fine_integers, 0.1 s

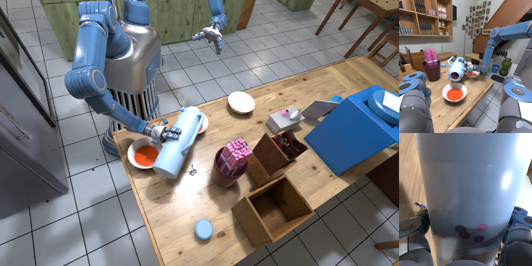R 468 -413 150, 100 -6 0, -1 -10 99, 103, tips 0 -60 117, 15 66 117, -15 66 117. L 447 65 358, -4 -100 -7, -99 3 11, 115, tips 0 72 116, 15 -71 117, -15 -71 117. Camera 604 -888 954, -5 57 -82, 95 29 14
46807,-41309,15039,13080,11132,12466,10289,0,-5963,11653,1455,6588,11705,-1544,6586,11714,44740,6474,35801,12898,-11919,10658,11460,0,7198,11557,1522,-7068,11728,-1519,-7068,11728

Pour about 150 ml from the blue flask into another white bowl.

47409,-40155,16496,13045,11051,12323,8786,0,-2889,11553,1448,4902,12001,-1257,5081,12015,44683,6546,35827,12890,-11924,10664,11460,0,7198,11557,1522,-7068,11728,-1519,-7068,11728
